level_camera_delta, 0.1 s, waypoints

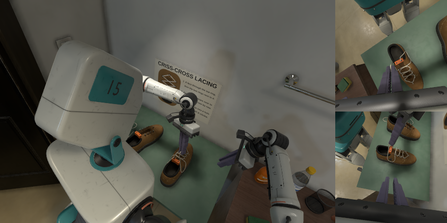R 300 676 418, -37 91 21, 50 0 87, 14. L 137 717 494, 2 96 -29, -57 25 78, 4. Base. Camera 924, 6 68 73, 100 -9 0

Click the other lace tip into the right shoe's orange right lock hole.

R499499500500500500500 L490520500510463527497 B500500500
